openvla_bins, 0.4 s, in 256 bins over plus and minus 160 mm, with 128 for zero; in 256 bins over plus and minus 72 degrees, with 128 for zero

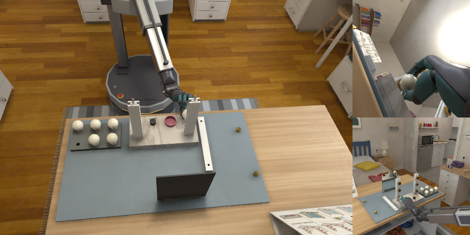R 51 -19 1080, 3 85 -52, 52 -46 -72, 37, tips 14 18 122, 24 69 123, 7 70 122, -8 29 69, -16 30 59. Base. Camera 973, 5 -56 -83

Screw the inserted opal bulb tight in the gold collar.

126 128 127 136 195 83 60 129 129 128 128 128 128 128 128 128 128 128 126 128 129 127 128 128 128
